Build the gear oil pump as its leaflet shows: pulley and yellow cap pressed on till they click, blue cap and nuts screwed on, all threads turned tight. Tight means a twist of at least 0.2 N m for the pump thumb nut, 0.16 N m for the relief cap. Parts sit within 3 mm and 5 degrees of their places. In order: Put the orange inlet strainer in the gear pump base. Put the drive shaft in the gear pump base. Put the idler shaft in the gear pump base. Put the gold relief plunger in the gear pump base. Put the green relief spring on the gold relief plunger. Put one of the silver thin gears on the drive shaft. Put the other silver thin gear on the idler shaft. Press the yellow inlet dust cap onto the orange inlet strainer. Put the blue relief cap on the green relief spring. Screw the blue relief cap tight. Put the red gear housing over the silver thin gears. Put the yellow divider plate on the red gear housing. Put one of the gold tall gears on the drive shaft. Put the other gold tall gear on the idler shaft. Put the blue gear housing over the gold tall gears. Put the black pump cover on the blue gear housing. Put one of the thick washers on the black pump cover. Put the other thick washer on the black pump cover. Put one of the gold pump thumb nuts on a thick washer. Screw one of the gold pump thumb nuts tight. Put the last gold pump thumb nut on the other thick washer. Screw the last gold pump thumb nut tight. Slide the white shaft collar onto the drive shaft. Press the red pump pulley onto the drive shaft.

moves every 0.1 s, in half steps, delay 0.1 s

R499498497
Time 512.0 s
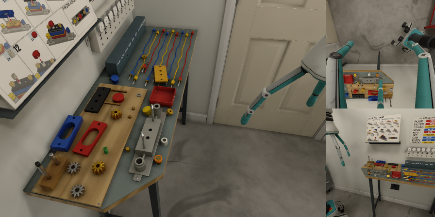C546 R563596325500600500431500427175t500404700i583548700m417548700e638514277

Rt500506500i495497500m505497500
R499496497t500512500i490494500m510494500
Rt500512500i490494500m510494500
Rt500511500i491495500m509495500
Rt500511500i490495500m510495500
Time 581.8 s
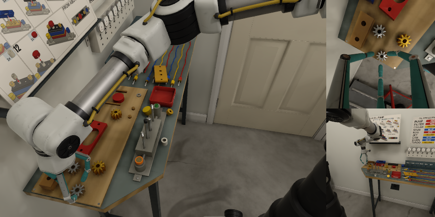C546 R431659326495600501597506478046t500471700i526515700m474515700e507560377

R501526498e498510483
R501520498
R501512498
hold
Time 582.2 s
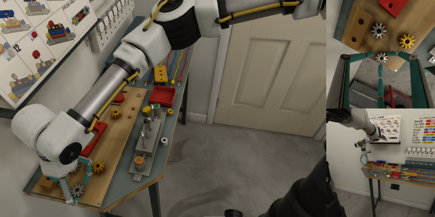C546 R430663326495600501597506478046t500471700i526515700m474515700e507561375

R503502499
hold
hold
hold
Rt500503500i498499500m503499500
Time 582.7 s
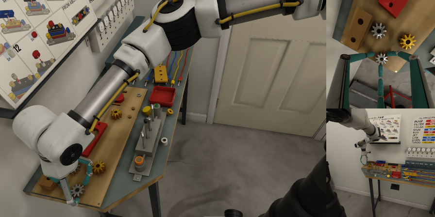C546 R430664326494600501597506478046t500471700i526515700m474515700e507562375

R502500496t500505500i496498500m505497500
Rt500505500
Rt500505500i496497500m504497500
Rt500505500i496497500m505497500
Rt500505500i500501500
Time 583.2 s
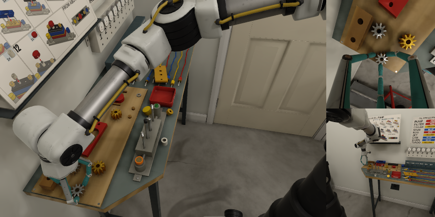C546 R430664326494600501597506478035t500477700i522512700m479511700e507562375

Rt500505500i501502500m505498500
Rt500505500m501500500
Rt500503499i493496498m506497498
Rt500508497i485491496m513492495
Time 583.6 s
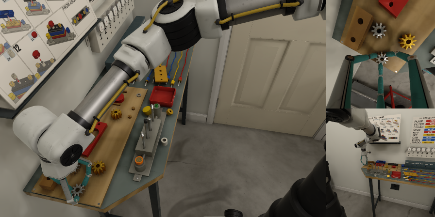C546 R430664326494600501597506478031t500482700i523513700m481511700e507562375

Rt500509496i484491495m516490494
R503494499i487495496
R508478502t500509497i487496496m517491494
R516458509m517490494
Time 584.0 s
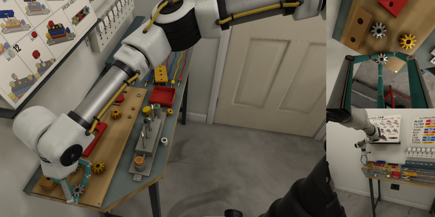C546 R431664326495600501597506478026t500484698i519510699m482510699e507562375

R532432524i486495496
R550414538501500498500
R566404554t500511497i484494495m520489493
R576400562t500512496i482493494m522488492e533440614
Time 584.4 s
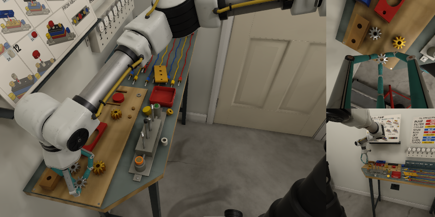C546 R435655330494600501597506478026t500484698i519510699m481510699e508557385

R585406569t500513496i481492494m522487491e543440617
R590412572t500512496m521487492
R598424576i481492494
R600434580m521488492
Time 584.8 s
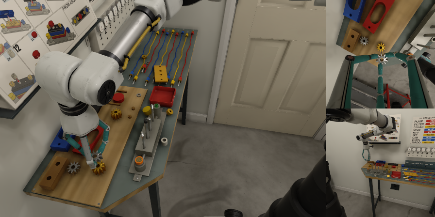C546 R450638343494600501597506478025t500485698i518511699m481509699e517545410

R604450584
R606462585
R604478584e594484595
R598492579e592488582
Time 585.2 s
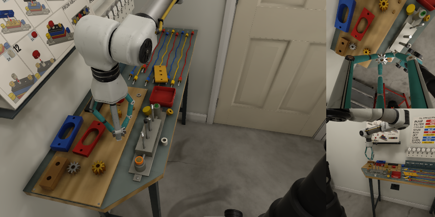C546 R468629358494600501597506478025t500485698i518511699m481509699e532541428

R580508562501502498500e576494562
R557514542e557504542
R531512522e531508522
R512506507e515504510
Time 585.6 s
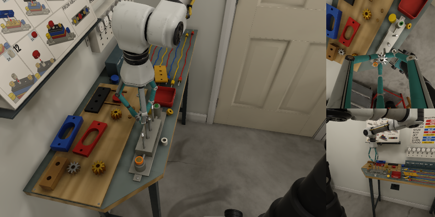C546 R480631369495600501597506477025t500485698i518511699m481509699e543541437

hold
hold
R502498496t499512497i482493494m522489492
hold
